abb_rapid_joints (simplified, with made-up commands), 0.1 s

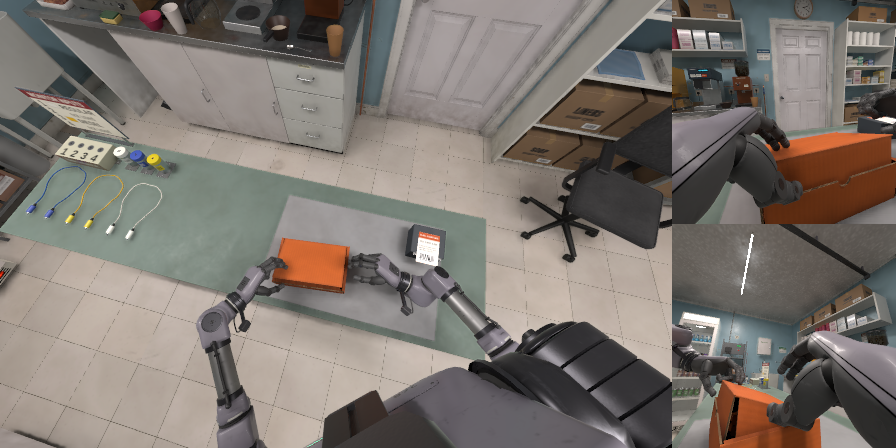R joints -34 21 105 143 -44 -97, 294 -127 150, 44 80 -40, 65 2 76, 41, tips 15 18 124, 23 74 125, 5 75 125, -11 40 66, -27 37 59. L joints -11 8 108 74 -65 -36, 380 94 125, -6 -70 -71, -78 48 -41, 51, tips 15 -15 124, 23 -78 125, 5 -85 125, -11 -40 62, -27 -38 56. Torso joints 662. Base. Camera 211 -23 869, 33 -15 -93, -41 -91 0
T_ROB_R: MoveAbsJ [-33.6,21.1,105.3,142.7,-44.0,-96.6], v10, fine, tool0;
T_ROB_R: g_MoveTo 41.3;
T_ROB_R: Set_thumb [14.8,18.2,124.0];
T_ROB_R: Set_index [23.0,74.4,125.3];
T_ROB_R: Set_middle [5.0,74.7,125.3];
T_ROB_R: Set_ring [-11.3,39.9,66.1];
T_ROB_R: Set_little [-27.0,37.4,59.2];
T_ROB_L: MoveAbsJ [-11.3,8.3,107.9,74.0,-65.5,-35.9], v10, fine, tool0;
T_ROB_L: g_MoveTo 51.4;
T_ROB_L: Set_thumb [15.1,-15.4,124.4];
T_ROB_L: Set_index [23.3,-78.3,124.9];
T_ROB_L: Set_middle [5.0,-85.2,125.1];
T_ROB_L: Set_ring [-11.4,-40.2,62.3];
T_ROB_L: Set_little [-27.2,-38.0,56.3];
Set_torso [661.8];
Set_base [0.0,0.0,0.0];

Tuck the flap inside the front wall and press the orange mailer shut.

T_ROB_R: MoveAbsJ [-33.7,21.0,105.3,142.6,-44.0,-96.6], v10, fine, tool0;
T_ROB_R: g_MoveTo 41.2;
T_ROB_R: Set_thumb [14.7,17.8,124.0];
T_ROB_R: Set_index [22.9,74.5,125.3];
T_ROB_R: Set_middle [5.0,74.7,125.2];
T_ROB_R: Set_ring [-11.4,40.0,65.4];
T_ROB_R: Set_little [-27.1,37.5,59.1];
T_ROB_L: MoveAbsJ [-10.7,7.1,108.4,68.5,-68.2,-31.5], v300, fine, tool0;
T_ROB_L: g_MoveTo 54.1;
T_ROB_L: Set_thumb [15.0,-13.8,124.3];
T_ROB_L: Set_index [23.3,-80.3,124.9];
T_ROB_L: Set_middle [5.0,-84.6,125.0];
T_ROB_L: Set_ring [-11.5,-39.8,65.4];
T_ROB_L: Set_little [-27.4,-37.9,58.2];
Set_base [-0.1,0.0,0.0];
